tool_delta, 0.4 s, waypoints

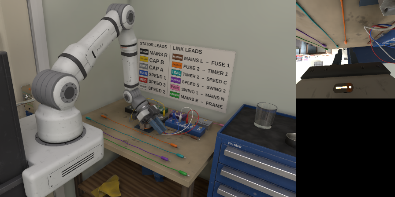R 83 540 983, 65 59 -48, 59 0 81, 23. Base. Camera 602, 1 36 93, 100 -3 0

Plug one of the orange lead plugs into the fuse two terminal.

R491501556502500501500 B500500500
